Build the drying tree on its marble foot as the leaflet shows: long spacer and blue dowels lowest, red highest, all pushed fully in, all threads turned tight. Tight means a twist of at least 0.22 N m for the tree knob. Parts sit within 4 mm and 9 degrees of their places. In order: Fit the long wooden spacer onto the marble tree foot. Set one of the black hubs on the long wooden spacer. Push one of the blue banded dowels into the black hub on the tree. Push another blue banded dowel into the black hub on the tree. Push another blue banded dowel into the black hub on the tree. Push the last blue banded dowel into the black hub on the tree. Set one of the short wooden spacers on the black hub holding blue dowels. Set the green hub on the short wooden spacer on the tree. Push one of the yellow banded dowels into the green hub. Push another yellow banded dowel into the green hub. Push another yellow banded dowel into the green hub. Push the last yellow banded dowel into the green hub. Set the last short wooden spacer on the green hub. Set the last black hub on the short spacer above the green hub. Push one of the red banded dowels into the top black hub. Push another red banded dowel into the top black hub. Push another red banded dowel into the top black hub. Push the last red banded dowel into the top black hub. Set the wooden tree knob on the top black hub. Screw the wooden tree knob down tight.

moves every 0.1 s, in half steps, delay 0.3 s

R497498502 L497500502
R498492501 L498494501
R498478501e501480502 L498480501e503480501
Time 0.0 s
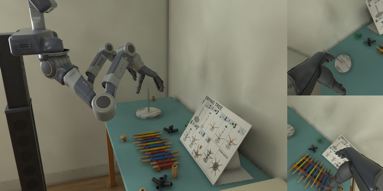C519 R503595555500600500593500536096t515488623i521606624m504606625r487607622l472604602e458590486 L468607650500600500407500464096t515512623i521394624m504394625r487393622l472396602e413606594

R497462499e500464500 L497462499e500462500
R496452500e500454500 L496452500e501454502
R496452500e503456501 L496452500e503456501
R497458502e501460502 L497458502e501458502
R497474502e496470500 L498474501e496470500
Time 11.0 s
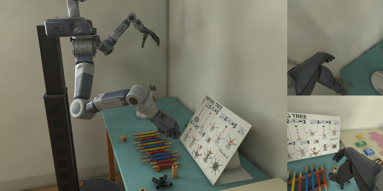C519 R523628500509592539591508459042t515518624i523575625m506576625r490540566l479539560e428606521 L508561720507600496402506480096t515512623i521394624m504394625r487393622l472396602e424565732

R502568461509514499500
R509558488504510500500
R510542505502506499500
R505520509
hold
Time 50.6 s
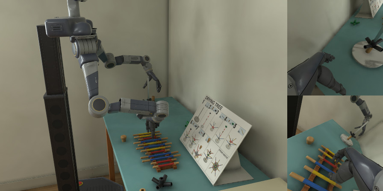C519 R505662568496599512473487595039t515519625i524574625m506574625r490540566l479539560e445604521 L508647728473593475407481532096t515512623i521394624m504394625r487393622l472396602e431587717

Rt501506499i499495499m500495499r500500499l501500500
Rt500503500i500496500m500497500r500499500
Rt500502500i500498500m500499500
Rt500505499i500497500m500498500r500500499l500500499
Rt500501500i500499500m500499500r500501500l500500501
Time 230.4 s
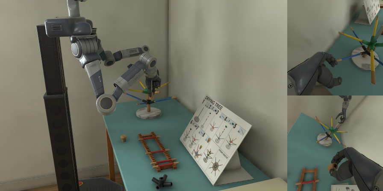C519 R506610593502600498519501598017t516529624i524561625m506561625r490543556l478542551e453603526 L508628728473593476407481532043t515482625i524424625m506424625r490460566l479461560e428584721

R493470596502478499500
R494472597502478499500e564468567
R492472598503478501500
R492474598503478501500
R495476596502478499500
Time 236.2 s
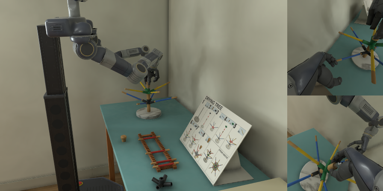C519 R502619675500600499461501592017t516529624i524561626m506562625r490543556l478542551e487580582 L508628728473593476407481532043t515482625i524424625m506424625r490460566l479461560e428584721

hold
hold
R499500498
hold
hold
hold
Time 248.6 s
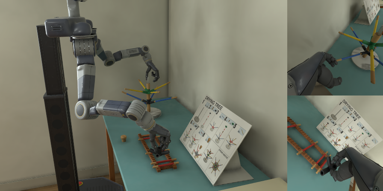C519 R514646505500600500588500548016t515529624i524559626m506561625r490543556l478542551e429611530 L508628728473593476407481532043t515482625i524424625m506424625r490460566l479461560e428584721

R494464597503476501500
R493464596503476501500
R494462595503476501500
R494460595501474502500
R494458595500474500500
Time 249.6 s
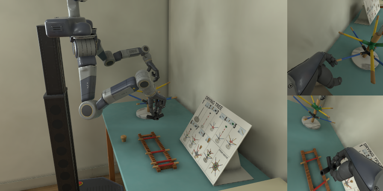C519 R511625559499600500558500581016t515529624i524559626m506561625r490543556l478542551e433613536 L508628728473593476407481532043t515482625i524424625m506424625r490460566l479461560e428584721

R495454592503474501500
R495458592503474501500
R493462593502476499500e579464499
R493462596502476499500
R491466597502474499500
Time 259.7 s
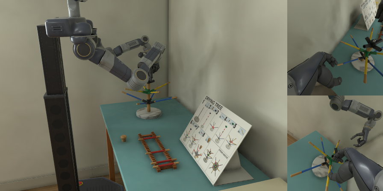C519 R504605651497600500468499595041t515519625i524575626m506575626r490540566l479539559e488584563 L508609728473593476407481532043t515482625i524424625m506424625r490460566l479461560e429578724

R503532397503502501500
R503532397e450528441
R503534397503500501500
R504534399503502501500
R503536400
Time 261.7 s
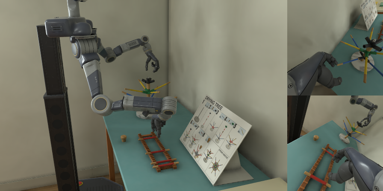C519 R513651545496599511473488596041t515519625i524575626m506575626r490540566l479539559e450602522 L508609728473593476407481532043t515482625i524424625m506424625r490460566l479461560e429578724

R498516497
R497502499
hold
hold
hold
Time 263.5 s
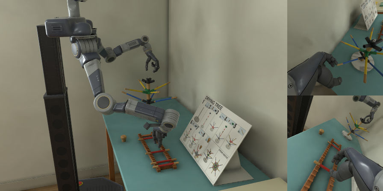C519 R514661539497599512473488596022t515528624i524565625m506565625r490540566l479539559e453600521 L508609728473593476407481532043t515482625i524424625m506424625r490460566l479461560e429578724

Rt500501500i500499500m500499500r499500500l500500499
Rt500504499i500498500m500498500r500500499l500500499
Rt500507498i499497499m500497499r500500497l501500497
Rt500497501i500502501m500501501r500500501l500500501
Ri500503501l500500502
R497510499r500500502l500500502
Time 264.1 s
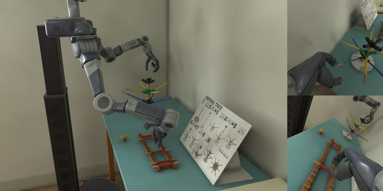C519 R514661539497599512473488596012t515534623i524561625m506562624r490541565l478539559e453600521 L508609728473593476407481532043t515482625i524424625m506424625r490460566l479461560e429578724

R496528500r500500501
R496538500
R497536499
R497530499
R497524499
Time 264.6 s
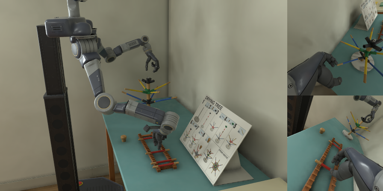C519 R513664539497599512473488596017t515531624i523563626m506563625r490540566l478539559e454600521 L508609728473593476407481532043t515482625i524424625m506424625r490460566l479461560e429578724

R497516499
hold
hold
Rt500501500i500499500m500499500
Rt500505500i500494500m500495500
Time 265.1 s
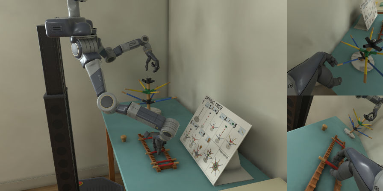C519 R513672539497599512473488595018t515530624i523563626m506563625r490540566l478539559e456600523 L508609728473593476407481532043t515482625i524424625m506424625r490460566l479461560e429578724

hold
Rt500505500i500494500m500495500
Rt500504500i500494500m500495500
Rt500499500i500498500m500494500
Rt500503499i500497499m500498499
Rt500509497i499496498m500498498r500500498l500500498
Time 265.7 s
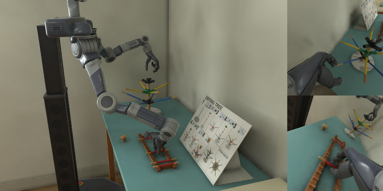C519 R513672539497599512473488596008t515535624i524558626m506558626r490540566l478539559e456600523 L508609728473593476407481532043t515482625i524424625m506424625r490460566l479461560e429578724

Rt501512496i499496498m500498497r500500497l501500497
R497494499i499496498r500500497
R497486499t501510497i499494498m500495498r500500497l501501497
R498476501r500500497e495496489
R497464499r500500497l500501498
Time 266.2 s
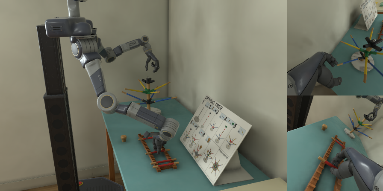C519 R513672539497599512473488596006t515535624i524556626m506556625r490540565l478539558e456600523 L508609728473593476407481532043t515482625i524424625m506424625r490460566l479461560e429578724

R497458499m499495498r500500497l500500498
R497458499
R497468499r500501497l500501498
hold
hold
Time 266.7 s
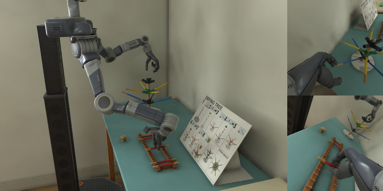C519 R513666539497599512473488596005t515536624i524556626m507557625r490540560l479540554e453600521 L508609728473593476407481532043t515482625i524424625m506424625r490460566l479461560e429578724

R500496504r500501499l500501499
R505474523500502500500
R509452549501504497500
R512444570500508496500r499501499
R515446582499512494500
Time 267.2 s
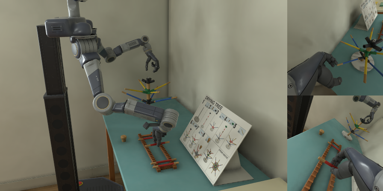C519 R513661539497599512473488596005t515536624i524556626m506556625r490541557l478541552e452600520 L508609728473593476407481532043t515482625i524424625m506424625r490460566l479461560e429578724

R518448587499514494500
R518448587498516492500
R516448588498516492500e503508517
R518446587499516491500
R518446587499516491500
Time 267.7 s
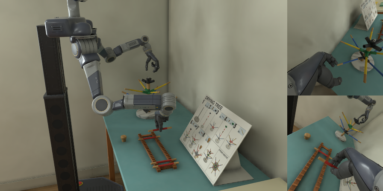C519 R517647558502599510481490598005t515536624i524556626m506556625r490542556l478542551e450604526 L508609728473593476407481532043t515482625i524424625m506424625r490460566l479461560e429578724

R519446585499516491500
R519444585499516491500
R520442584497518490500
R520444584497518490500
R520444584498518489500
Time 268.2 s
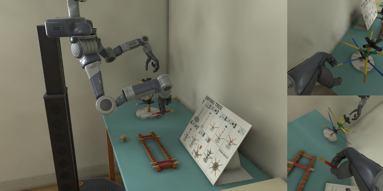C519 R523633582511599507495494600005t515536624i524556626m506556625r490542556l478542551e453606531 L508609728473593476407481532043t515482625i524424625m506424625r490460566l479461560e429578724

R518446587498518489500e552476520
R516450588498518489500
R513456590499518491500
R510458594499518491500
R507464596497516490500
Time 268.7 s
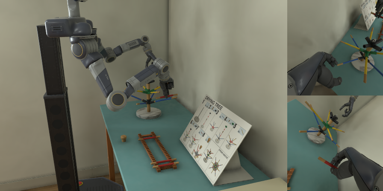C519 R529617606520598501511497599005t515536624i524556626m506556625r490542556l478542551e465601536 L508609728473593476407481532043t515482625i524424625m506424625r490460566l479461560e429578724

R504470598497516490500
R500474600499516491500
R499476599499516491500
R498482597498514492500t502510497e534460575
R494486595498512492500e527460575
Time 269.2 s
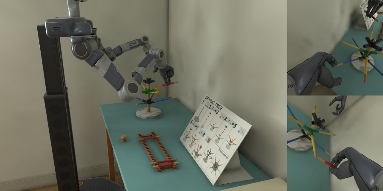C519 R533607632528596494527498596005t515536624i524556626m506556625r490542556l478542551e480593550 L508609728473593476407481532043t515482625i524424625m506424625r490460566l479461560e429578724

R492496582499510494500
R487506564499508494500
R483516538500506496500
R481520519
R488516503
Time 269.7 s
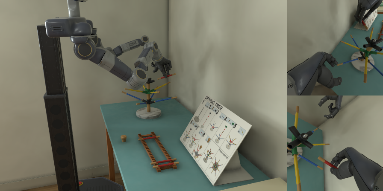C519 R532603659533594488539498592005t516536624i524556626m506556625r490542556l478542551e488583570 L508609728473593476407481532043t515482625i524424625m506424625r490460566l479461560e429578724

R495506496
R498500497
hold
hold
hold
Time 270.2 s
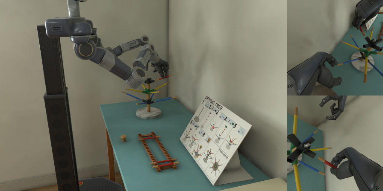C519 R529607665534593487541497591005t516536624i524556626m506556625r490542556l478542551e486584575 L508609728473593476407481532043t515482625i524424625m506424625r490460566l479461560e429578724

hold
hold
hold
R499498494
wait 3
R490502499501498502500
R486504499500496504500
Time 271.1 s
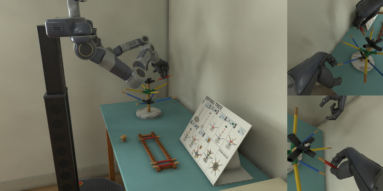C519 R529607664534593487541497591005t516536624i524556626m506556625r490542556l478542551e486584574 L508609728473593476407481532043t515482625i524424625m506424625r490460566l479461560e429578724

R489502497499496503500
hold
R496498498
hold
hold
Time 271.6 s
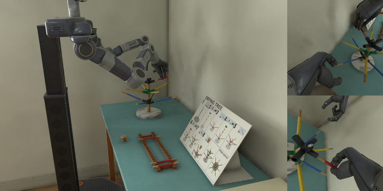C519 R528607665533594488539498592005t516536624i524556626m506556625r490542556l478542551e486585574 L508609728473593476407481532043t515482625i524424625m506424625r490460566l479461560e429578724

hold
R496500498
R496500500499500498500
R494502501
R493500500
R493500500
R495500499
hold
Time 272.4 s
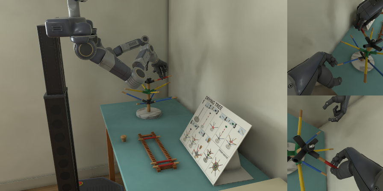C519 R527608665533593487539499592005t516536624i524556626m506556625r490542556l478542551e486585575 L508609728473593476407481532043t515482625i524424625m506424625r490460566l479461560e429578724

hold
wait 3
R496500498
R495500499
hold
hold
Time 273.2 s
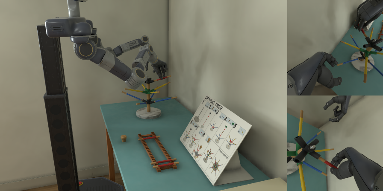C519 R526608665533593487539499592005t516536624i524556626m506556625r490542556l478542551e485585575 L508609728473593476407481532043t515482625i524424625m506424625r490460566l479461560e429578724

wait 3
R495498499502502499500
R490498499i498493497m500496498
R487502501
R487504506500498500500
R485504507498496501500
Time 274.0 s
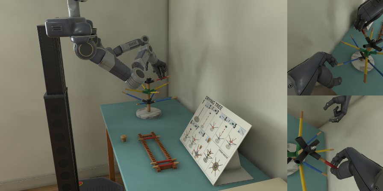C519 R525608666533593488540498592005t516536624i524556626m506556625r490542556l478542551e485585575 L508609728473593476407481532043t515482625i524424625m506424625r490460566l479461560e429578724

R485506507498496501500
R487506506498496501500
R489504505498496501500
R488502503
R488502503
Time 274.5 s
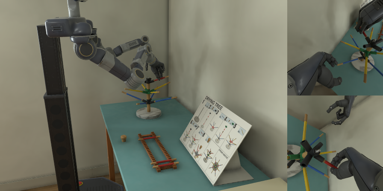C519 R522610668533594488537499593005t516535624i523555625m507556625r490542556l478542551e484586576 L508609728473593476407481532043t515482625i524424625m506424625r490460566l479461560e429578724

hold
hold
hold
hold
hold
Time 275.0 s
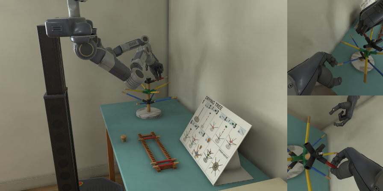C519 R520611669533594487536500593005t515535624i523555625m507556625r490542556l478542551e484586577 L508609728473593476407481532043t515482625i524424625m506424625r490460566l479461560e429578724

R495498499i499494498
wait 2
Rt502508498i499495499m500497499 L496498498
Rt501503500i500498500m500499500
Rt500499500i500501500m500501500
R496500498t500498500i500502500m500502500
Rt500497499i500504499m500504499
Rt500496500i500504500m500504500
Rt500497500i500505500m500505500r500500503l501498503
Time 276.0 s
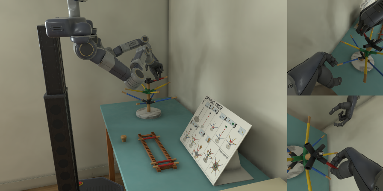C519 R519611669533594487536500593008t515534625i524557626m507557625r490542556l478542551e484586577 L508609728473593476407481532043t515482625i524424625m506424625r490460566l479461560e429578724

Ri500504500r500499504l500499503
Rr500498507l500498505
Rr500500504l500499503
R498494497r500500503
R497470495r500500502l501500502
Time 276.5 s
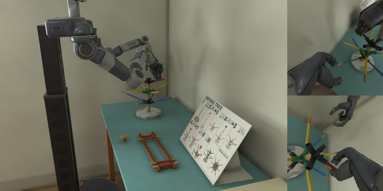C519 R519611669533594487536500593018t515530624i524563625m507563625r490542559l478541554e484586577 L508609728473593476407481532043t515482625i524424625m506424625r490460566l479461560e429578724

R498446485r500500502
R496458451501496502500r500500502e513494467
R496486416500492504500l500500502
R498510396499490505500r500499501
R498522393499490505500
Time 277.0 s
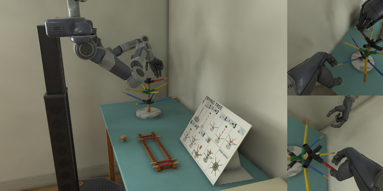C519 R519604667533594488536500593018t515530624i524563625m507564625r490541564l479539558e485584577 L508609728473593476407481532043t515482625i524424625m506424625r490460566l479461560e429578724

R497528394499490505500
R495530395499490505500
R496530397499488505500e454534425
R498530396497488507500
R498530393497488507500
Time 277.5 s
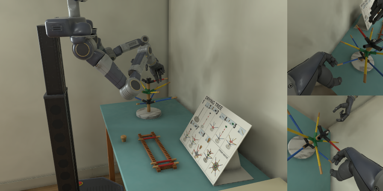C519 R519608640530595491527501596018t515530624i524563625m507564625r490540566l478539560e480594556 L508609728473593476407481532043t515482625i524424625m506424625r490460566l479461560e429578724

R499530395499488505500
R498530396498488508500
R498530396498488508500
R498528396498488508500
R498528396498486508500e463502466
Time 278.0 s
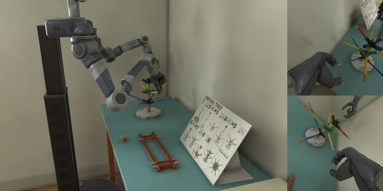C519 R519616612526596493516503599018t515530624i524563625m507564625r490540566l478539560e465603538 L508609728473593476407481532043t515482625i524424625m506424625r490460566l479461560e429578724

R500528397497486507500
R502528396495488508500
R500528397496488509500
R499530398496488509500
R500534400498488508500
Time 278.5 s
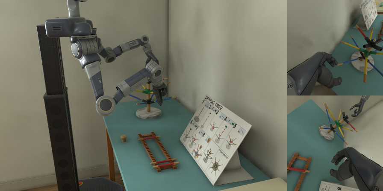C519 R519624584521598494503505600018t515530624i524563625m507564625r490540566l478539560e451606529 L508609728473593476407481532043t515482625i524424625m506424625r490460566l479461560e429578724

R500536400498488508500
R498538401496488509500e501480467
R499542402495488508500e505476466
R500544404495488508500
R499546407495488508500
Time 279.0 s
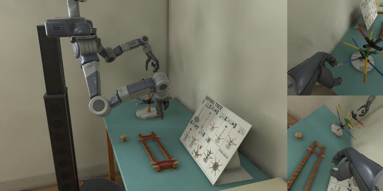C519 R519632559514599494492507599018t515530624i524563625m507564625r490540566l478539560e447604523 L508609728473593476407481532043t515482625i524424625m506424625r490460566l479461560e429578724

R501550408497490507500
R499552409497490507500
R499552417497490507500
R500554427497492507500
R500556451496494505500
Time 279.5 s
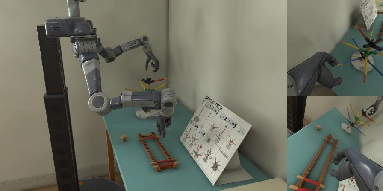C519 R519647531507599492480509598018t515530624i524563625m507564625r490540566l478539560e449598515 L508609728473593476407481532043t515482625i524424625m506424625r490460566l479461560e429578724

R498552473497496502500
R497530490
R496508498
hold
hold
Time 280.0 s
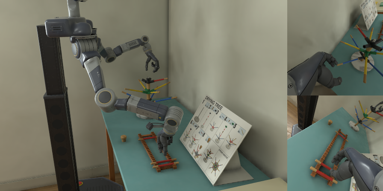C519 R519661516503600491473510596018t515530624i524563625m507564625r490540566l478539560e456593514 L508609728473593476407481532043t515482625i524424625m506424625r490460566l479461560e429578724

hold
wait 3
R499500503
hold
hold
R500498500
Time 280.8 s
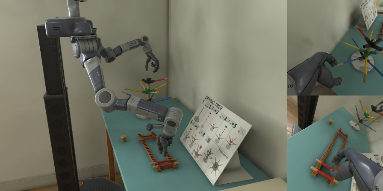C519 R519661516503599490474510596018t515530624i524563625m507564625r490540566l478539560e456593514 L508609728473593476407481532043t515482625i524424625m506424625r490460566l479461560e429578724

hold
R497502499
R497516499
R497532499
R500538500500498500500
R500534500
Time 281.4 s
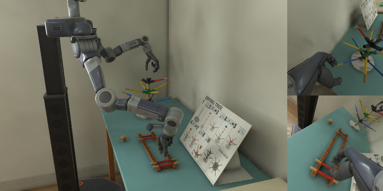C519 R519662517503599490474510596018t515530624i524563625m507564625r490540566l478539560e457593514 L508609728473593476407481532043t515482625i524424625m506424625r490460566l479461560e429578724

R498526501
R497522499
R497512499
hold
hold
